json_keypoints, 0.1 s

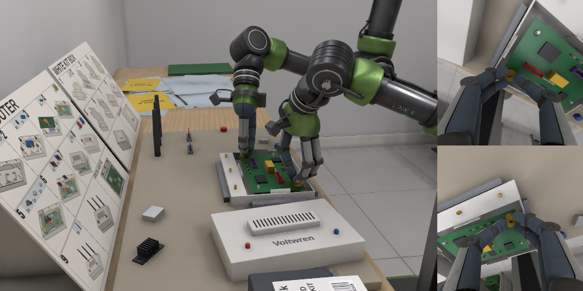R 484 -81 67, -1 -2 -100, -29 -96 2, 8, tips 0 -13 145, 12 13 147, -12 12 147. L 405 77 67, -2 3 -100, 44 -90 -3, 8, tips 0 14 145, 12 -12 146, -12 -11 145. Base. Camera 643 804 435, -10 -92 -38, -99 11 -1
{"right": {"points": [485.5, -78.6, 186.5, 488.0, -67.6, 66.2, 479.7, -94.8, 66.9], "thumb": [0.0, -12.9, 145.1], "index": [11.5, 13.0, 146.7], "middle": [-11.5, 12.3, 146.8]}, "left": {"points": [406.7, 73.9, 187.2, 410.9, 64.6, 66.8, 398.7, 89.4, 67.6], "thumb": [0.0, 13.5, 145.2], "index": [11.5, -11.9, 146.3], "middle": [-11.5, -10.5, 144.5]}, "base": [0.0, 0.0, 0.000]}

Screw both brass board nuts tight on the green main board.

{"right": {"points": [487.4, -80.7, 184.6, 496.4, -73.2, 64.4, 473.8, -90.3, 64.9], "thumb": [0.0, -13.6, 145.0], "index": [11.5, 11.5, 145.9], "middle": [-11.5, 11.9, 146.8]}, "left": {"points": [404.6, 74.2, 182.4, 402.3, 62.0, 62.2, 407.3, 90.4, 62.7], "thumb": [0.0, 13.4, 145.2], "index": [11.5, -11.6, 146.3], "middle": [-11.5, -12.6, 147.6]}, "base": [0.1, 0.1, 0.000]}
